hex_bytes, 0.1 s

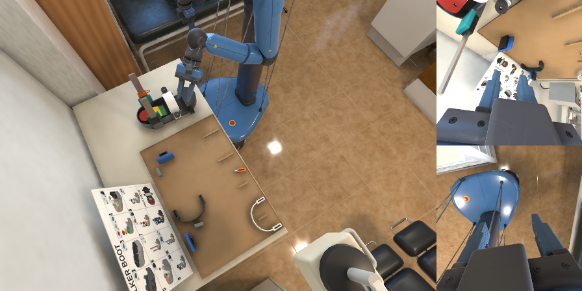R -167 1018 1039, 0 100 0, -50 0 87, 72. L -147 875 524, -29 72 -63, 94 9 -32, 30. Base. Camera 1121, -1 94 34, 100 1 0

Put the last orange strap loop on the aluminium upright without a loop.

8008008008008008003B67EA95A8796E483E6B8AF5800800800
